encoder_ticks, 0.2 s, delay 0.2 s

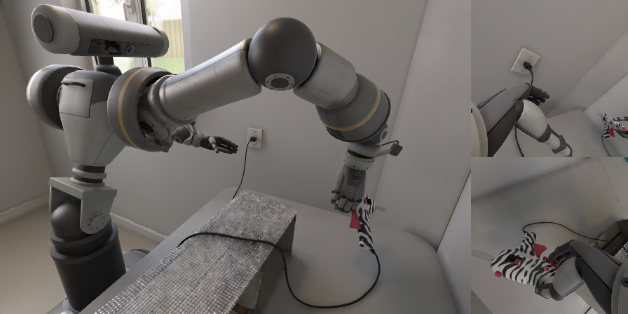R joints 54 118 -65 95 -59 61 -41, 378 -626 179, 59 21 -78, -78 -13 -62, 37, tips 13 14 105, 17 63 105, 3 62 105, -10 64 102, -23 59 92. L joints 71 25 -75 115 31 -27 107, 510 -180 197, -32 -91 -25, -95 31 8, 81, tips 13 10 103, 18 -89 104, 3 -89 105, -11 -90 102, -24 -88 86. Torso joints 170. Camera -242 -615 516, 82 43 -38, 47 -88 1
2664,3391,1305,3124,1372,2748,1586,37,13,14,105,17,63,105,3,62,105,-10,64,102,-23,59,92,2858,2337,1197,3361,2403,1746,3269,81,13,10,103,18,-89,104,3,-89,105,-11,-90,102,-24,-88,86,170

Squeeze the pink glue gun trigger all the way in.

2757,3477,1298,3304,1452,2732,1578,22,15,45,94,18,48,101,3,50,102,-10,58,102,-23,60,91,2929,2154,1136,3227,2478,1707,3281,81,13,10,103,18,-89,104,3,-89,105,-11,-90,102,-24,-88,86,170
